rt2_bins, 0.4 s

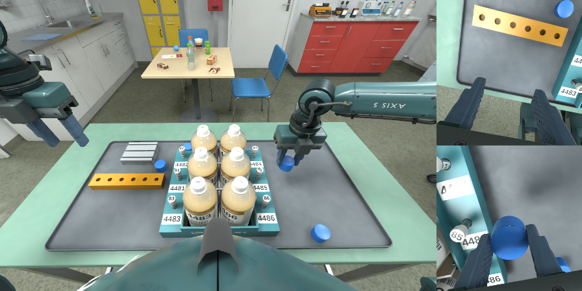R 434 -207 139, 1 0 -100, 0 -100 0, 39. L 380 327 276, 0 0 -100, 1 -100 0, 54. Base. Head 0 45. Camera 110 -1 527, 71 0 -71, 0 -100 0

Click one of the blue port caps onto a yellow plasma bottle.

0 121 187 187 128 128 128 187 128 128 128 128 128 128 129 128 128 128 128 128
